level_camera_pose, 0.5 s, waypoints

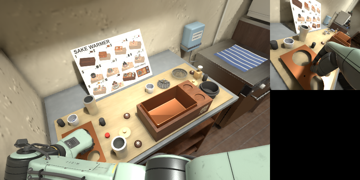R -260 583 247, -16 98 13, 64 0 76, 0, tips 19 41 148, 22 69 150, 8 52 80, -13 49 71. Base. Camera 651, -5 72 69, 100 7 0
R435646312484598513564500576000t500500500i500500500m500500500r500500500 B500500500

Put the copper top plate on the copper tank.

R436621319481598508542501591000t505533486i507466484m500502496r500501496
